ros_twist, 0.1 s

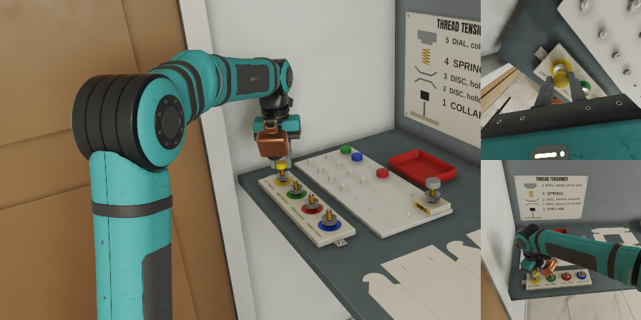R 540 553 67, 0 0 -100, 86 -51 0, 29. Camera 163 -444 600, 24 87 -43, 94 -32 -14

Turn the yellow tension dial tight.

twist: {linear: {x: 0.000, y: 0.000, z: -0.006}, angular: {x: 0.03, y: -0.02, z: 0.59}}
gripper: {position: 0.021}
